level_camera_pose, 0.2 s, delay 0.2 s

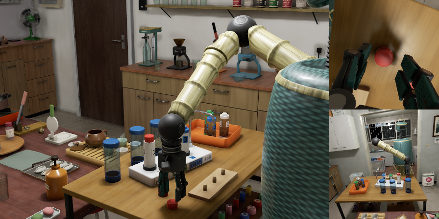R 19 668 1230, 0 100 0, -84 0 55, 53. Base. Camera 1616, 0 29 96, 100 1 0
R505667557500600500416500555053 B500500500

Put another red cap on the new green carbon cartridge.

R505675557501600500416501555053
